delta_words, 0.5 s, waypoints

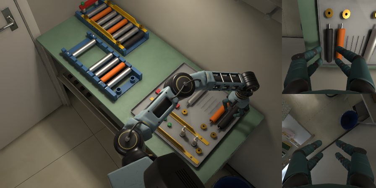R 680 1109 58, 0 100 0, -8 0 100, 32, tips 19 -25 131, 19 24 131, -19 24 130, -19 -24 131. L 429 1144 628, 0 100 0, -72 0 70, 33, tips 19 24 131, 19 -25 131, -19 -25 131, -19 25 131. Base. Camera 1264, 0 85 53, 100 0 0

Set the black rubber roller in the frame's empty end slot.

R right 0 close 1t500501500i500500500m500500500r500500501 L right 1 down 81 away 1 tipaway 0 close 1t500499500i500500500m500500500r500499500 B500500500
